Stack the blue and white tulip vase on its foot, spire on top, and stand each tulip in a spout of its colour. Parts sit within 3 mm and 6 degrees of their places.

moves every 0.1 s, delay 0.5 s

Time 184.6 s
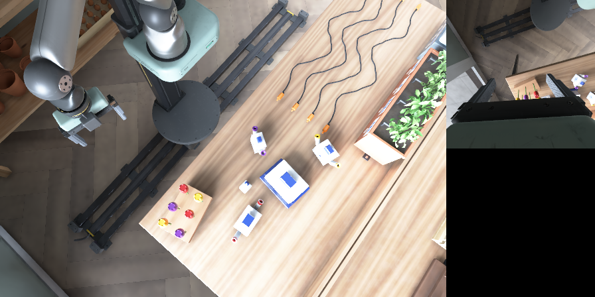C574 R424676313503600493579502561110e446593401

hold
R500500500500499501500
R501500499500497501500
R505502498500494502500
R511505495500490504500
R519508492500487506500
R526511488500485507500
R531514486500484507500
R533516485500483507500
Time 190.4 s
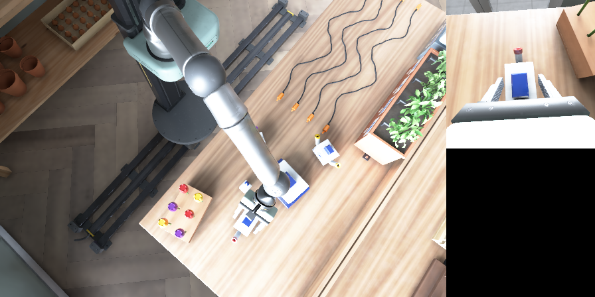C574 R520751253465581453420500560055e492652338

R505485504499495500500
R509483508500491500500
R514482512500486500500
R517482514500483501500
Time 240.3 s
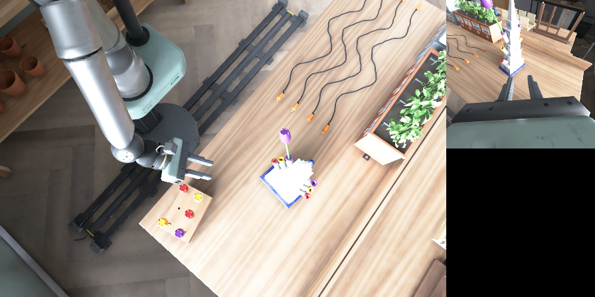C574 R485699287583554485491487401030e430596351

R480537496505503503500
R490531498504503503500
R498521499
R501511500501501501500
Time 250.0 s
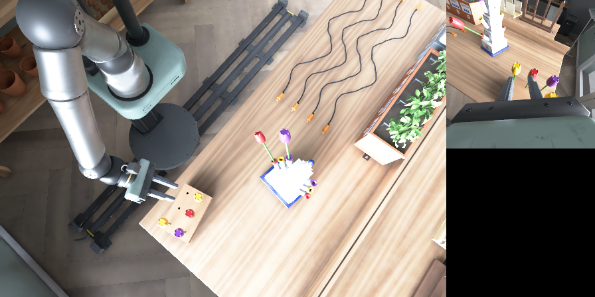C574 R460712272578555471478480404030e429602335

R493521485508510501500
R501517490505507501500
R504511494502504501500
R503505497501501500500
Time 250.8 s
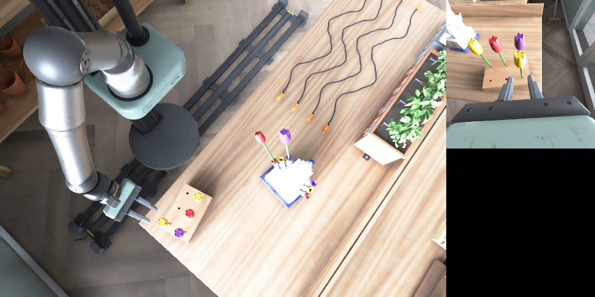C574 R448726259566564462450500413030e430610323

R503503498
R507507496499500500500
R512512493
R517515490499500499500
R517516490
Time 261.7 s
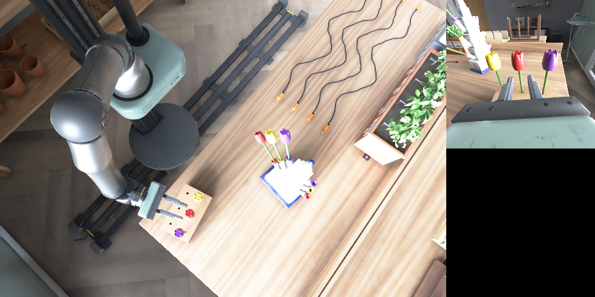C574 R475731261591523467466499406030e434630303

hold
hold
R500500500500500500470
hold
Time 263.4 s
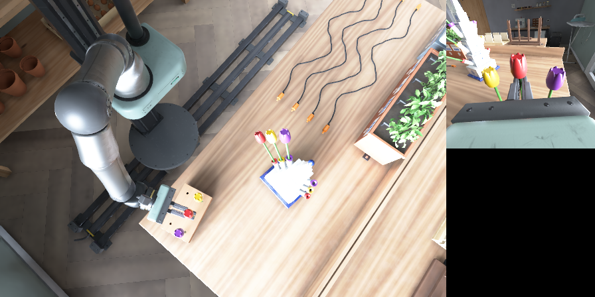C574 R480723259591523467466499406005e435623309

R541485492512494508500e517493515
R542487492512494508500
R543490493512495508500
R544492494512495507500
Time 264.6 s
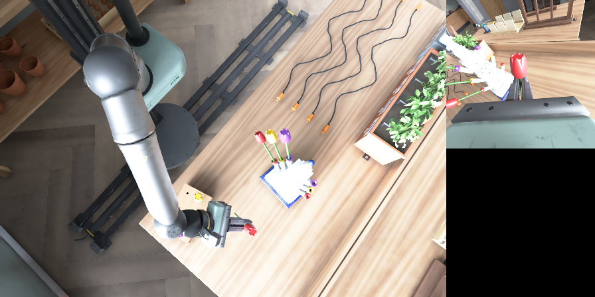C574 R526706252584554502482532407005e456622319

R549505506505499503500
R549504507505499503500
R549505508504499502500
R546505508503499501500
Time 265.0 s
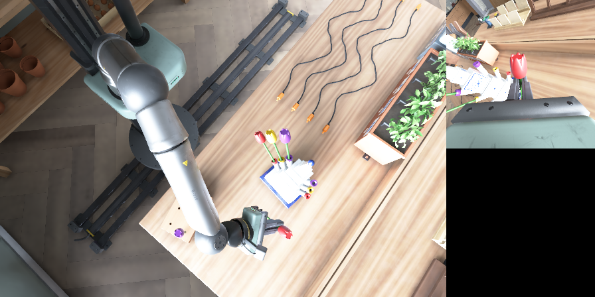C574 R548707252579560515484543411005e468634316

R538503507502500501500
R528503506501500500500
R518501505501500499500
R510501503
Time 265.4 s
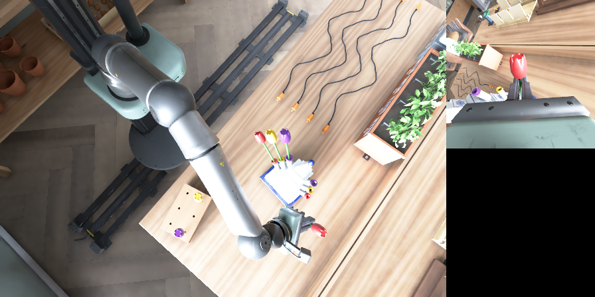C574 R573710255575563522484550415005e479650314

R504500501
hold
R500500499
hold
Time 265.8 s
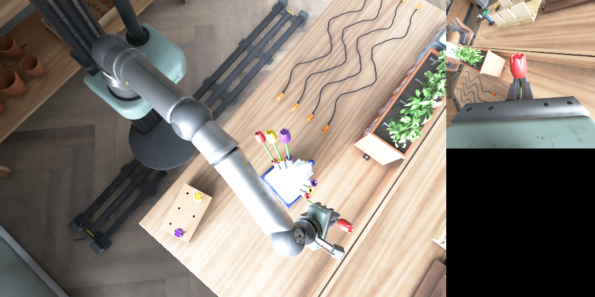C574 R586711258574563524484552416005e485665313

hold
hold
hold
R498503503
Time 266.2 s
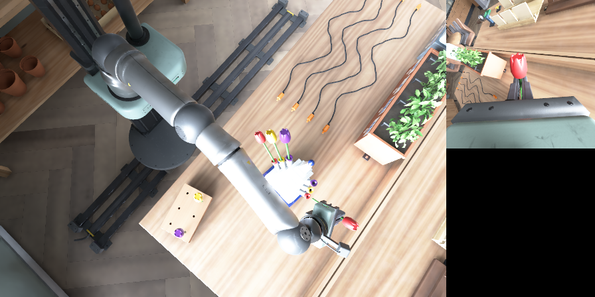C574 R587711258574562524484552416005e485666313

R496507505500499501500
R495508507
R495510507
R494510509
R493512509
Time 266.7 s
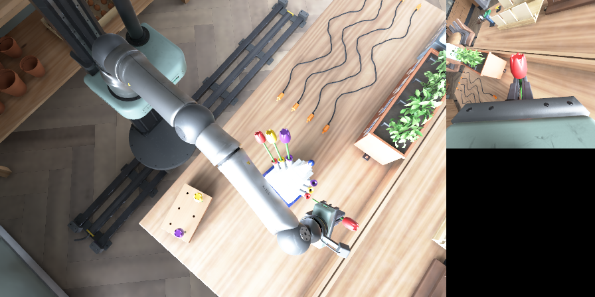C574 R587712259574562524484552416005e485665313

R492511509
R492511508
R493510507
R495508506
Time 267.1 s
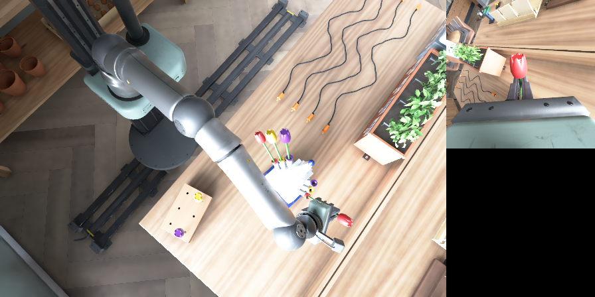C574 R584717263574563525484552416005e485659316

hold
hold
R500500500
hold
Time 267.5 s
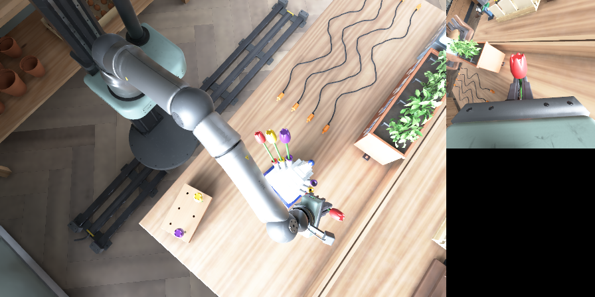C574 R581721266574563525484552416005e485654318

R500500500500500500519
R500500500
hold
hold
R499499500
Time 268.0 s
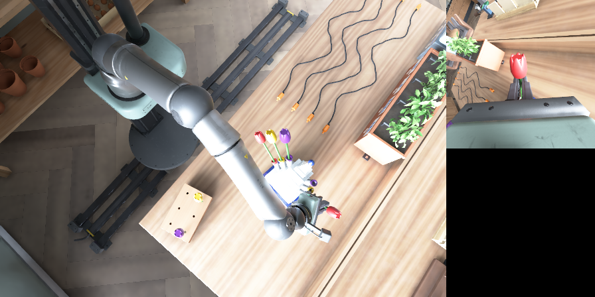C574 R581722266573563525484552416005e485653318

R496496499
R491492497
R484487494
R477484493
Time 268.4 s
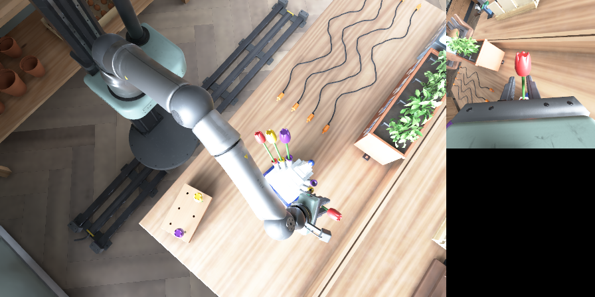C574 R581722266573563525484552416024e485653318

R466484493499500500500
R456486495498500500500
R450488497497500499500e473464503
R447491499497500499500e471466503
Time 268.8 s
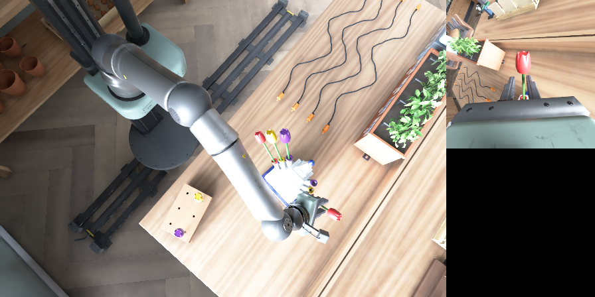C574 R577719265573563525484552416024e483649318

R446492500497500499500
R447493501496500498500
R447494502495500498500
R446494503495501498500
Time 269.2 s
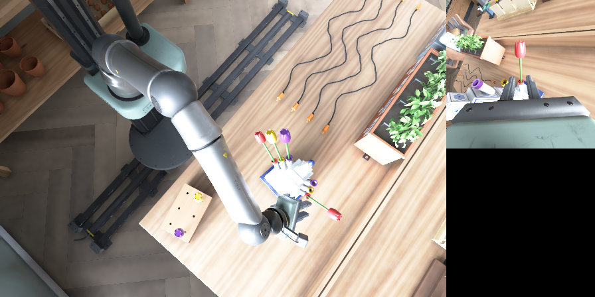C574 R555712263574563522484549414024e473635319

R446494504494501498500
R447495505493500498500
R447495505493500497500
R447495506493501496506
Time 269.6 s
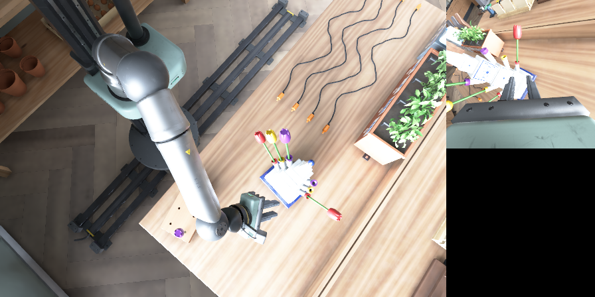C574 R534709264576562518485544412024e461622322

R448496507492501496500
R449499508490501496500
R450505509489502495500
R452511509488502494500
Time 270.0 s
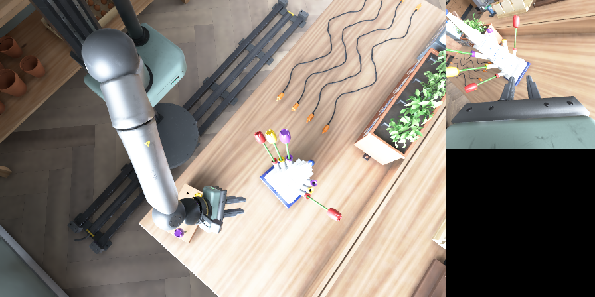C574 R507706266580560510485534407026e449612327

R459521509487502494500
R468531509487502494500
R479536507489501495500
R488534504492501496500
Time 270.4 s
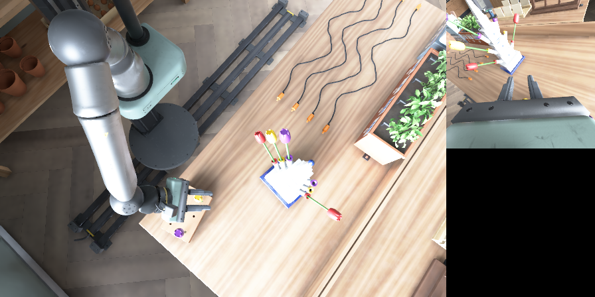C574 R487706270583555500485522404030e438606331

R495525502494501497500
R499516501496501498500
hold
R501502500
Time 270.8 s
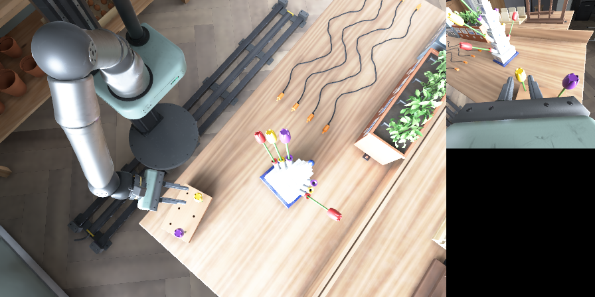C574 R473719274588546488483505402030e433611322

hold
hold
R504502499500499500500
R508505498
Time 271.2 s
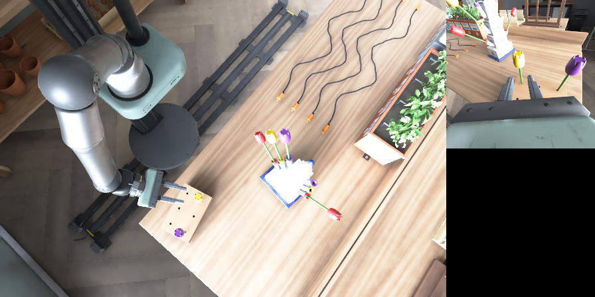C574 R471726275589542484482500402030e433617314

R516509497500500499500
R522512497
R522512497
R518509497499499500500
R514506498
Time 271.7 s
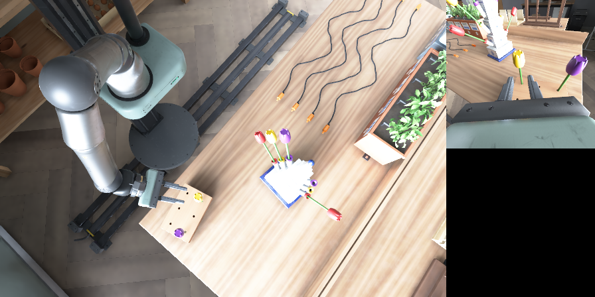C574 R473727274589542484483500401030e434618313

R511505498500500500500
R507503499
R505502499
hold
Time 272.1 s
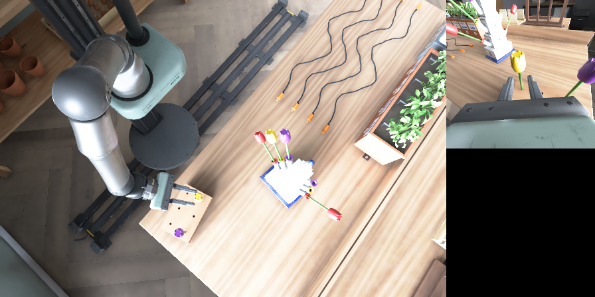C574 R481732273590542485483500401030e438623310

hold
R500500500500500500470
hold
hold
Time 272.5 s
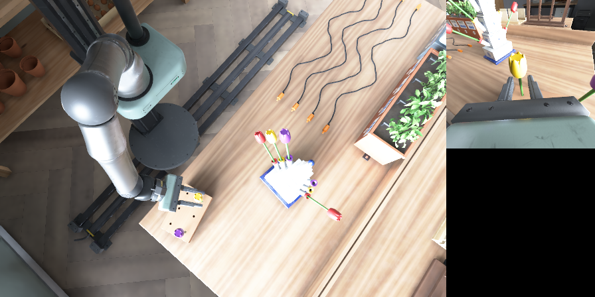C574 R486734272590541485484499401030e440624310

hold
hold
hold
R500499500
R500494500
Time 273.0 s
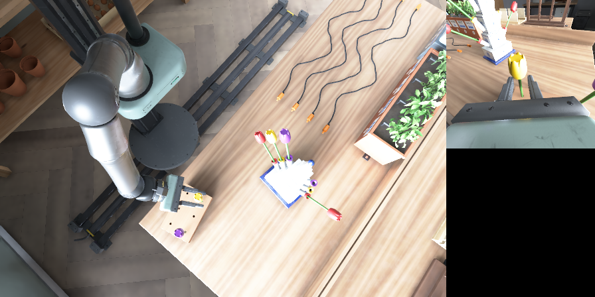C574 R486734272590541485484499401015e440624309

R500488500
R500480500
R500474500
R502476500
R507481498501500500500
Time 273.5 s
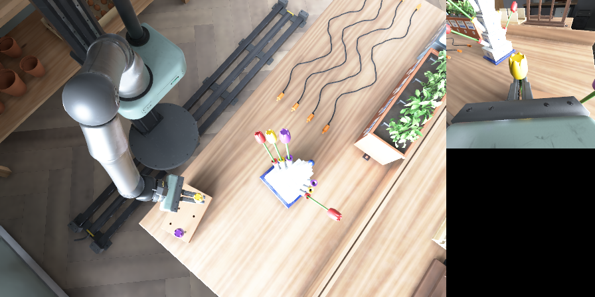C574 R486733272590541485484499401005e440623310

R518485495503499502500
R529487492505498504500
R539486489507498505500
R543484487507498505500
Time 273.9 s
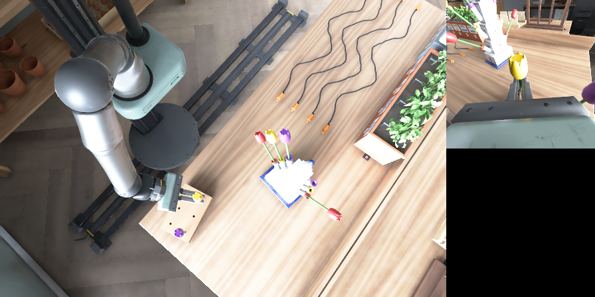C574 R486724272590542485483499401005e438616317

R546483487508498506500
R547483487508497507500
R547483489508497506500
R547483490508498506500
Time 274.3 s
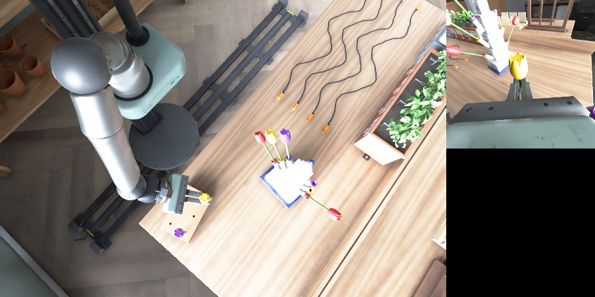C574 R499717268588547490486506401005e442613323

R548483492508498506500
R549484494508498506500
R549484496508499505500
R549484499507499505500
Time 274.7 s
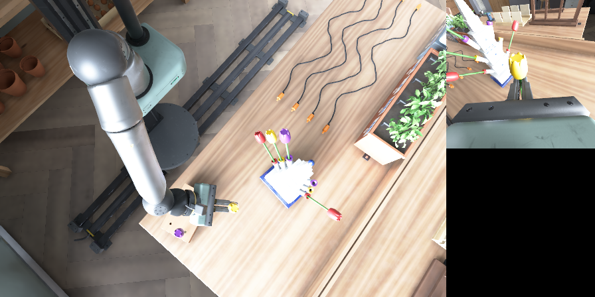C574 R517710263584555499489515402005e450614325

R549485501506498505500
R550485504506498504500
R550486506505499504500
R549488509504499503500
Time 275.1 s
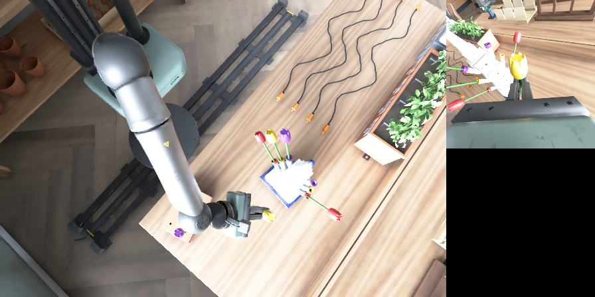C574 R538703260578562509490526404005e461620324

R545490510504500502500
R537493509503500502500
R525496507
R515498505501500500500
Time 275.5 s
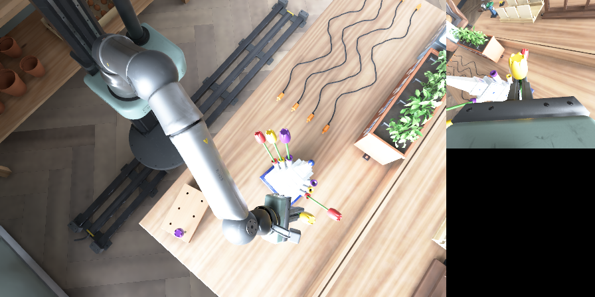C574 R563695261572567518491535407005e473631323

R506498503
R502500501
hold
hold
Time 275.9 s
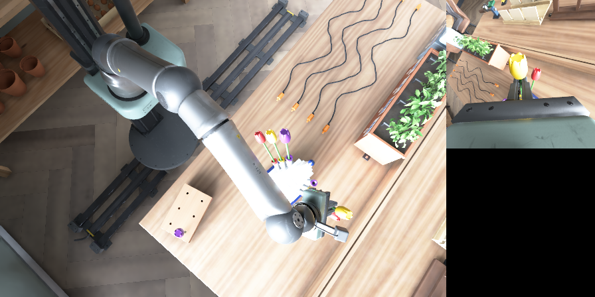C574 R580692265569569522490539408005e482642322

hold
hold
R499500499
hold
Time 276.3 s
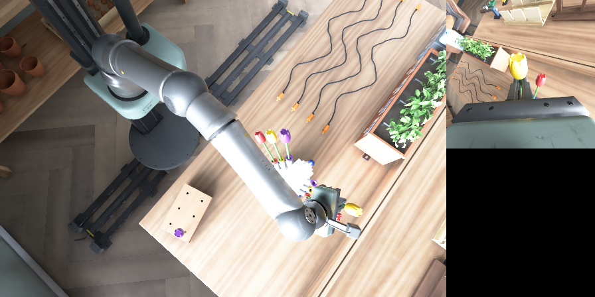C574 R581692266570568522490540409005e482644322

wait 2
R499503502
R497507504
R497509505
R496511505
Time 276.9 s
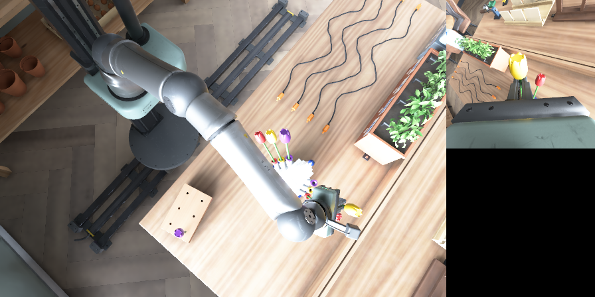C574 R581692265570568522490540409005e482644321

R495513506
R494513507
R494514507
R495513506
